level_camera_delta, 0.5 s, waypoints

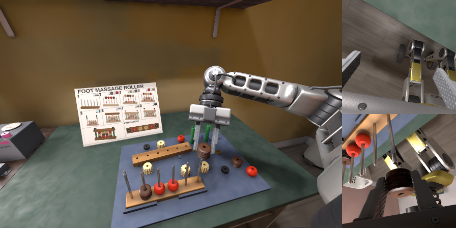R 97 270 263, -16 81 -56, 96 0 -28, 37. L -366 198 -6, 0 100 0, 88 0 48, 110. Base. Camera 1214, 0 51 86, 100 0 0

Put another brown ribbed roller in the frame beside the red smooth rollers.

R457521499500500501494 L500500500 B500500500
